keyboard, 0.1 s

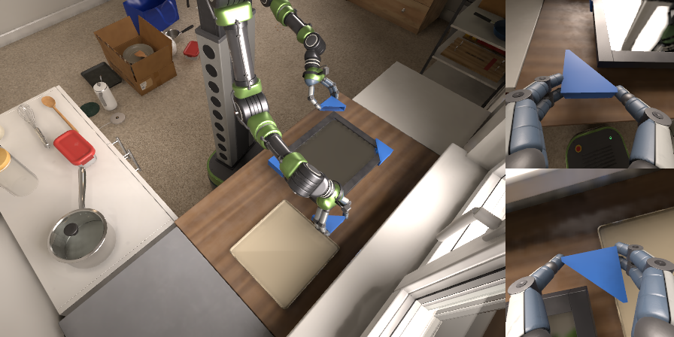R 266 919 369, 28 88 -39, -82 1 -57, 71, tips 0 -44 145, 12 43 146, -12 45 147. L 307 921 901, 48 62 -62, -79 1 -61, 71, tips 0 44 145, 12 -45 147, -12 -44 147. Base. Camera 1869, 0 85 53, 100 0 0

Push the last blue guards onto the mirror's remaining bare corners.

R> x15 L> x15
